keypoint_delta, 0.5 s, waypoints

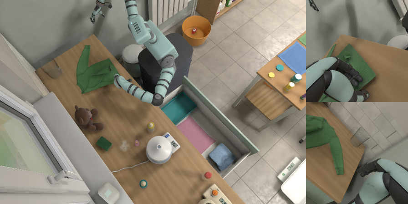R -443 1408 1270, 0 100 0, -82 0 -57, 81, tips 13 -10 103, 18 89 104, 3 90 105. L -294 1612 837, -3 100 6, 50 7 -86, 18, tips 13 -23 104, 18 -54 105, 3 -53 105. Base. Camera 1883, -1 93 38, 100 1 0

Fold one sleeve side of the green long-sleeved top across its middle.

R500500500500500500500500500 L500500500493499512507501488t500495500i500509500m500509500 B500500500
